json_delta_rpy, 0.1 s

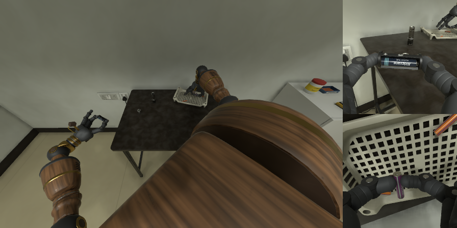R 504 -743 57, 11 -10 -99, 93 35 7, 4, tips 0 -13 128, 23 86 142, 0 8 130, -23 83 143. L 696 -85 150, 26 -97 0, -97 -26 -1, 49, tips 0 34 144, 23 -81 144, 0 -33 146, -23 -81 144. Camera 106 -57 671, 47 -48 -74, -71 -70 0

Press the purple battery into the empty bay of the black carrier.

{"right": {"grip": 0.00}, "left": {"grip": 0.27}}
